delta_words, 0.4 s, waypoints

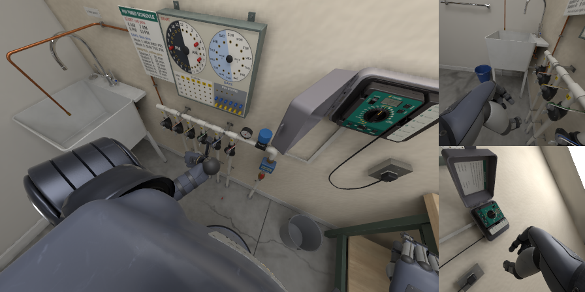R 448 433 16, 65 32 69, -5 -88 47, 11, tips 15 28 125, 16 64 125, 6 44 75, -10 40 66, -21 39 60. L -125 664 415, 6 77 64, 100 0 -9, 18, tips 15 -24 125, 15 -69 126, 6 -43 74, -10 -40 66, -22 -39 59. Base. Head 36 55. Camera 1515, 0 82 57, 100 0 0

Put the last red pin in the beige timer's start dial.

R left 1 up 1 cw 1 close 1t501500500i500500500m500500500r500500501l500501500 L down 1 close 1t500500500i500500500m500500500r500500500l501500500 B432507385
